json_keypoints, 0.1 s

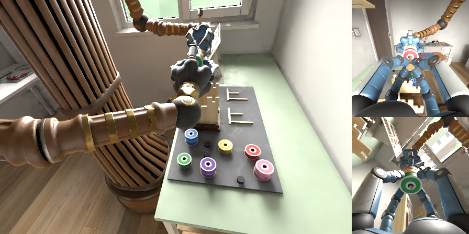R 435 -100 336, 5 100 0, 0 0 100, 51, tips 0 -34 179, 36 0 179, 1 36 178, -35 0 179. L 441 34 337, -5 -100 2, -70 5 71, 16, tips 0 18 178, 18 0 178, 0 -18 178, -18 0 178. Base. Camera 470 -690 602, -17 73 -66, 99 13 -11
{"right": {"points": [429.4, -219.8, 336.2, 435.0, -100.1, 300.3, 435.3, -99.8, 371.2], "thumb": [0.0, -34.3, 179.3], "index": [35.5, 0.3, 179.0], "middle": [0.7, 36.2, 178.3], "ring": [-35.0, 0.3, 178.9]}, "left": {"points": [447.0, 154.0, 334.5, 428.3, 35.1, 350.0, 453.6, 33.2, 324.5], "thumb": [0.0, 17.9, 178.0], "index": [17.7, 0.0, 178.2], "middle": [0.0, -17.6, 178.1], "ring": [-17.6, -0.1, 177.9]}, "base": [0.0, 0.0, 0.000]}

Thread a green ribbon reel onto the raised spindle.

{"right": {"points": [429.5, -220.0, 336.2, 435.2, -100.2, 307.6, 435.5, -100.0, 363.6], "thumb": [0.0, -27.3, 176.2], "index": [25.5, -0.7, 175.0], "middle": [0.7, 27.2, 175.3], "ring": [-25.0, -0.7, 174.9]}, "left": {"points": [447.2, 153.9, 334.3, 433.6, 34.6, 344.9, 448.7, 33.5, 329.9], "thumb": [1.0, 4.9, 171.0], "index": [-6.8, -1.0, 162.7], "middle": [1.8, 4.4, 164.2], "ring": [3.5, -2.2, 164.9]}, "base": [0.0, -0.2, 0.000]}
